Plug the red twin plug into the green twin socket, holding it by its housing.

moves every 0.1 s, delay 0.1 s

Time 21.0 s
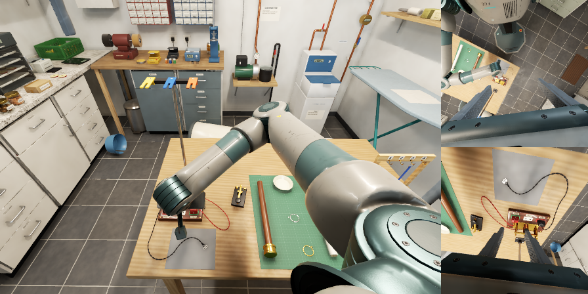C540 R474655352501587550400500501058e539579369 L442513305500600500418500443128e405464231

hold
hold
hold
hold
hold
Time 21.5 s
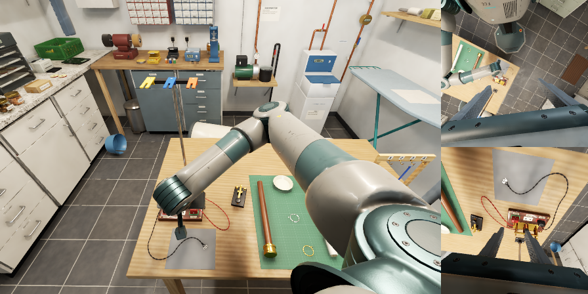C540 R474655352501587550400500501058e539579369 L442513305500600500418500443128e405464231

hold
hold
hold
hold
hold
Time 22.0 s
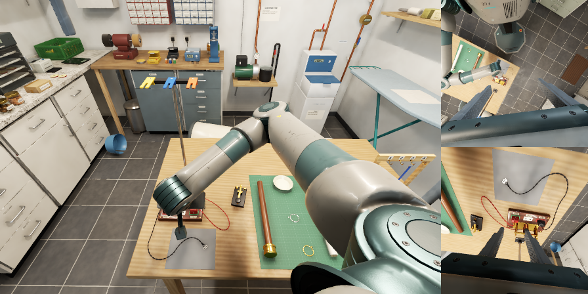C540 R474655352501587550400500501058e539579369 L442513305500600500418500443128e405464231

done
